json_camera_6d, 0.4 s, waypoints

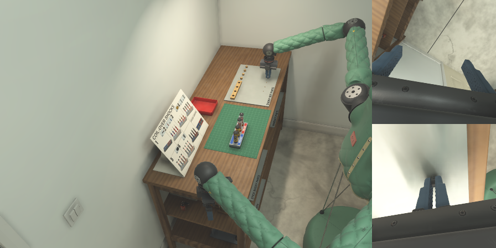R 577 -337 2287, 13 73 67, 92 17 -36, 7. L 100 335 1348, 13 73 67, -3 68 -73, 110. Base. Camera 1395, -12 -73 -67
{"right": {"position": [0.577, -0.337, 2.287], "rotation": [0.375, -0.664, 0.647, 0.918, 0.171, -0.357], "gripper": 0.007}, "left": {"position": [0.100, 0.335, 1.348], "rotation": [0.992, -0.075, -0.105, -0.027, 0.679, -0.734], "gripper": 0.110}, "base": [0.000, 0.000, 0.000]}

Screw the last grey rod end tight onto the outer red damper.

{"right": {"position": [0.574, -0.344, 2.276], "rotation": [0.375, -0.664, 0.647, 0.918, 0.171, -0.357], "gripper": 0.000}, "left": {"position": [0.100, 0.335, 1.348], "rotation": [0.992, -0.074, -0.104, -0.026, 0.680, -0.733], "gripper": 0.110}, "base": [0.000, 0.000, 0.000]}
